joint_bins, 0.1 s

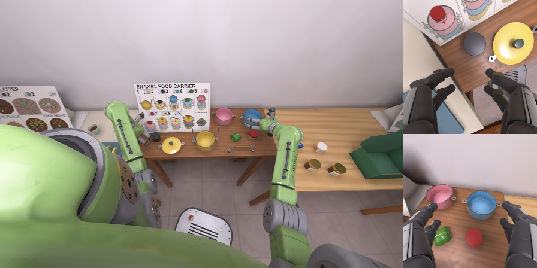R joints 2 -11 58 53 49 -63 67, 683 -109 150, 71 41 -57, 50 -87 0, 121, tips 18 -68 147, 18 68 147, -18 68 147, -18 -68 147. L joints 44 -7 40 83 65 -147 97, 389 464 94, 10 -2 -99, -18 -98 0, 57, tips 18 37 147, 18 -37 147, -18 -37 147, -18 37 147. Torso joints 807. Base. Camera 100 23 781, 52 17 -84, 32 -95 0

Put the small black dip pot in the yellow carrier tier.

128 128 128 128 128 128 128 244 128 128 128 128 128 128 128 128 128 128 128 128 125 130 129 126 128 128 130 116 128 128 128 128 128 128 128 128 128 128 128 128 128 128 128 128
